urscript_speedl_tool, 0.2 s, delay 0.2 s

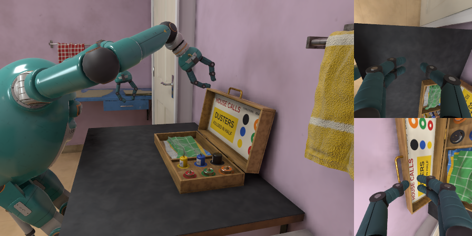R 123 97 928, 68 71 18, -69 70 -18, 15, tips 0 -16 145, 12 16 146, -12 16 146. L -254 234 1286, 19 98 5, 95 -20 23, 29, tips 0 24 145, 12 -23 146, -12 -23 146. Base. Camera 413, 0 25 97, 100 -2 0

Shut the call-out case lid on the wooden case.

speedl(in_tool([-0.001, -0.068, 0.087, 0.00, 0.00, 0.00]), a=5) # right
rq_move(225) # right
set_thumb([0.000, -0.010, 0.008]) # right
set_index([0.000, 0.010, 0.006]) # right
set_middle([0.000, 0.006, 0.006]) # right
speedl(in_tool([0.000, 0.000, 0.000, 0.00, 0.00, 0.00]), a=5) # left
rq_move(196) # left
set_thumb([0.000, 0.000, 0.000]) # left
set_index([0.000, 0.000, 0.000]) # left
set_middle([0.000, 0.000, 0.000]) # left
set_base([0.000, 0.000, 0.00])
